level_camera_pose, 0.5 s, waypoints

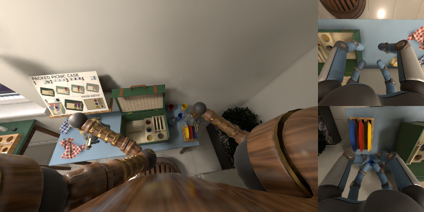R 248 839 369, 0 99 11, -78 -7 63, 18, tips 0 -19 177, 18 0 175, 0 18 175, -18 0 175. L -420 785 234, 0 100 0, -61 0 -79, 65, tips 0 42 179, 42 0 179, 0 -42 179, -42 0 179. Base. Camera 1084, 0 84 54, 100 0 0
R562710342500599511422493563018t500500500i500500500m500500500r500500500 L395696308500600500439500421065t500500500i500500500m500500500r500500500 B500500500

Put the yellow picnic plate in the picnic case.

R565723332498598517424488564029t500495503i507500503m500507503r493500503 L395696309500600500439500421065
